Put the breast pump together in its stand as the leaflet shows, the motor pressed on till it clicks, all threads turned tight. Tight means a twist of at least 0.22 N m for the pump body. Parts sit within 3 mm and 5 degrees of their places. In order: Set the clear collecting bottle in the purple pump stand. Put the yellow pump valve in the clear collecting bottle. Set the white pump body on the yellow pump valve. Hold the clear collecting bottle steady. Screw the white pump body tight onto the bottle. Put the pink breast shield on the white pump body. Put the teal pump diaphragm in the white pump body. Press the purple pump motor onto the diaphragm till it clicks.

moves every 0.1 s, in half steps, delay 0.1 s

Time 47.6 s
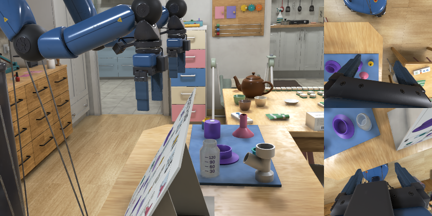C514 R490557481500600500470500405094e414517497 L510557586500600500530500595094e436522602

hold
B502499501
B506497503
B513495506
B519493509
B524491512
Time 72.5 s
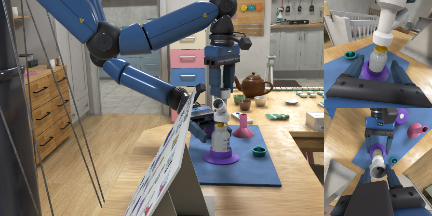C514 R538557504500600499574501567045e461517494 L535588508544528415411500454076e443536585

L480488538
L488492522
L494496510
hold
hold
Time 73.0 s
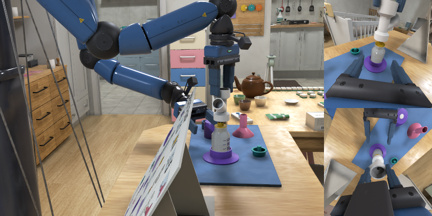C514 R538556504500600499574501567045e461517494 L530585517544528415411500454076e434538590

hold
L500498500
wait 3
L506504486
L514508472
L521514456
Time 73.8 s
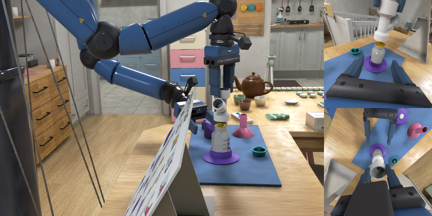C514 R538556504500600499574501567045e461517494 L531586516545528415411500454076e435537589

L527518446
L527516446
L521514456500500500493
L514508472
L508504486
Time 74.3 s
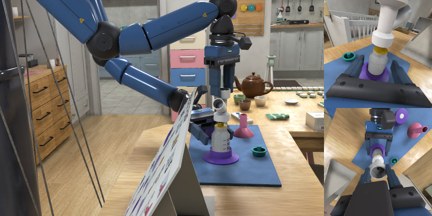C514 R538557504500600499574501567045e461517494 L538590503544527415411500454076e448534582

L502502496500500500493
hold
L498500500500500500493
hold
L500500500500500500493
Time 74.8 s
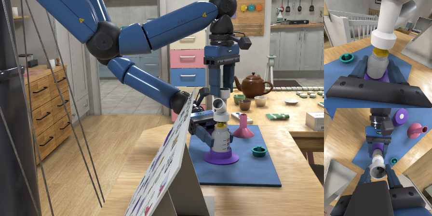C514 R538556504500600499574501567045e461517494 L539590501545527415411500454055e450534581

hold
L500500502502500500493
hold
L500500500500500500500
hold
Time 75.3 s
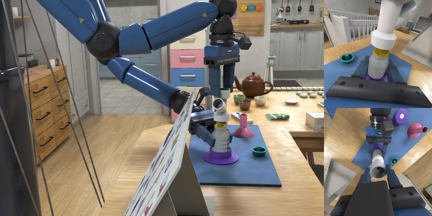C514 R538556504500600499574501567045e461517494 L539590501545528415411500454049e450534581

L498500500500500500493
L498500500500500500504
R498500500500500500490 L500500500500500500490
R496502500
R496508500502500500500
R496514500
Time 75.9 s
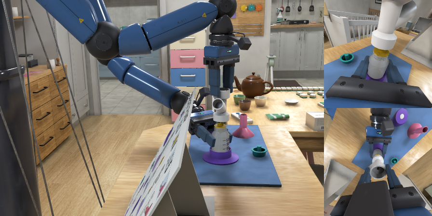C514 R538557504500600499574501567045e461517494 L539590501544527415411500454048e450534581

R498518500
R500518500
R500514500
R500510500
hold
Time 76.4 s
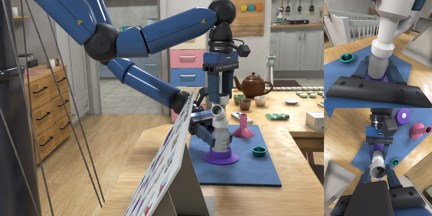C514 R537561504500600500574500567044e460518494 L539590501544528415411500454049e450534581

hold
R500500500
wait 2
R500502500500526500504
R500504500500558500500
R500504500500582500500
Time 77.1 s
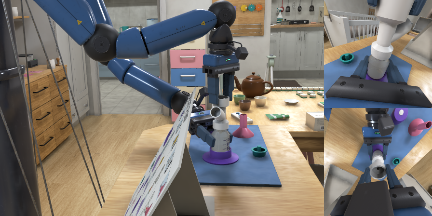C514 R538562504500600500583500556044e460518494 L539590501545528415411500454050e450534581

R500502500500596500500
R500500500500602500500
R500500500500602500500
R500500500500602500500
R500500500500604500500
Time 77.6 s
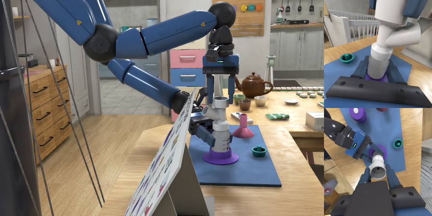C514 R538563504500600500595500469045e460518494 L539590501545527415411500454050e450534581

R500500500500604500500
R500500500500604500500
R500498498500604500500
R498498498500604500500
R498498500500602500500
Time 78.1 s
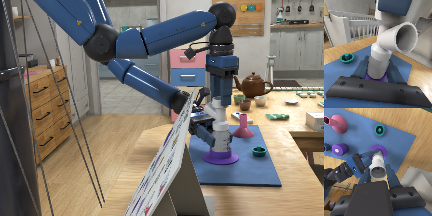C514 R538563503500600500526500403045e460518494 L539590501545527415411500454050e450534581

R498498500500602500500
R498496500500604500500
R498496500500604500500 L500500500
R498496500500604502500
R498496500500604502500
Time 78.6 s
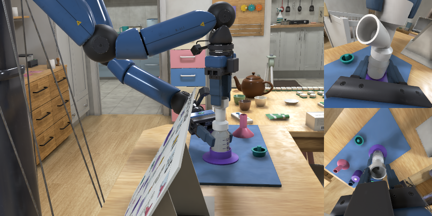C514 R538563503500600500435500424045e459518494 L539590501545527415411500454050e450534581

R498496500500604500500
R498496500500604500500
R498498500500604500500
R498498500500604500500
R500498500500604500500
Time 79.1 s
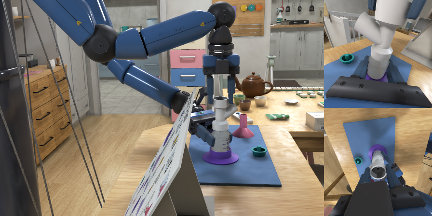C514 R537563503500600500400500503045e459518494 L539590501545527415411500454050e450534581

R500496502500604500500
R500496502500602500500
R498498502500598500513
R498498500500580500500
R500496500500556500500
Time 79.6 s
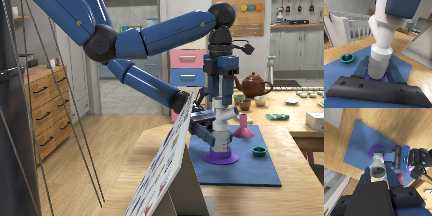C514 R537563504500600500453500588045e459518494 L539590501545527415411500454050e450534581

R500496500500528500500
R498500500500504500500
R498502500500474500500
R500500500500444500500
R500500500500420500500
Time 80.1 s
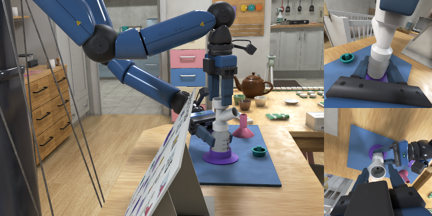C514 R537563504500600500456500590058e459518494 L539590501545528415411500454050e450534581

R500500498500404500500
R500500498500398500500
R500500500500396500500
R500498500500396500500
R500498500498396500500
